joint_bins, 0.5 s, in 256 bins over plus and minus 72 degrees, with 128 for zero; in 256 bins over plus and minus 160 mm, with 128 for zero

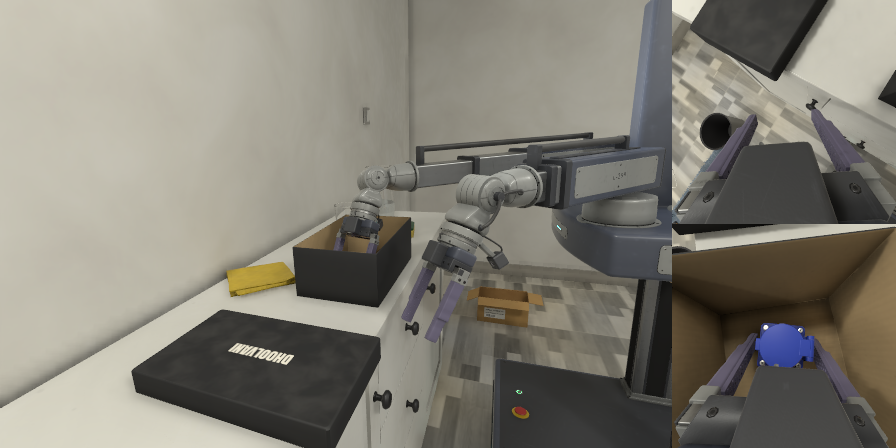R joints -42 157 143 16 -65 -36, 611 404 28, 13 48 -87, 97 -26 0, 76. L joints 50 8 8 1 -58 -14, 412 572 37, 34 41 -85, 60 -79 -14, 80. Torso joints 525. Camera 303 1128 357, 40 -88 -25, -92 -40 -6

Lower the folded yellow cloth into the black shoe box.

128 128 128 128 128 128 243 128 128 128 128 128 128 255 138
